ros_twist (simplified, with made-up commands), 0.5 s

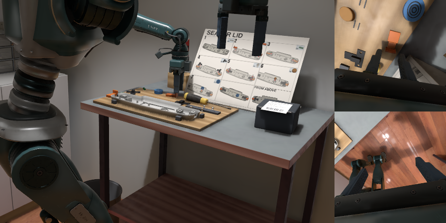R 347 -332 289, 0 0 -100, 0 -100 0, 110. L 546 211 47, 1 0 -100, 77 63 0, 39. Base. Camera -222 -956 384, 50 81 -30, 86 -51 4

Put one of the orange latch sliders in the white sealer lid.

right_twist: {linear: {x: 0.000, y: 0.000, z: 0.000}, angular: {x: 0.00, y: 0.00, z: 0.00}}
right_gripper: {position: 0.110}
left_twist: {linear: {x: 0.000, y: -0.002, z: -0.020}, angular: {x: 0.00, y: 0.00, z: 0.00}}
left_gripper: {position: 0.039}
cmd_vel: {linear: {x: 0.000, y: 0.000}, angular: {z: 0.000}}
